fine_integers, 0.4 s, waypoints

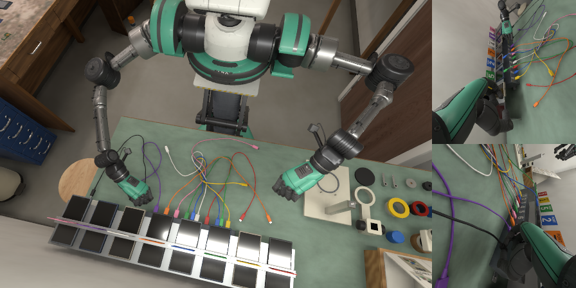R 589 -231 41, 57 -1 -82, 2 100 0, 1, tips 17 35 106, 19 57 108, 7 45 63, -10 43 56, -22 42 51. L 483 281 230, 33 15 -93, -42 91 0, 14, tips 17 -26 106, 17 -68 108, 6 -44 75, -10 -40 66, -21 -39 60. Base. Camera 672 90 909, -41 -9 -91, -20 98 0
58876,-23147,4066,304,25299,-88,113,1723,3477,10562,1882,5687,10760,656,4493,6251,-1005,4329,5576,-2188,4159,5074,48273,28084,23025,-6010,27071,1107,1441,1728,-2637,10649,1735,-6790,10771,628,-4364,7451,-974,-4003,6628,-2126,-3868,5960,0,0,0

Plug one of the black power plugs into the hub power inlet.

59414,-23146,4095,303,25301,-90,0,1833,3969,10383,1956,5155,10480,658,4443,6285,-1018,4298,5570,-2117,4077,5153,48265,28092,23025,-6011,27071,1107,1497,1665,-2578,10602,1750,-6796,10737,637,-4373,7377,-989,-4024,6558,-2158,-3947,5889,7,6,2
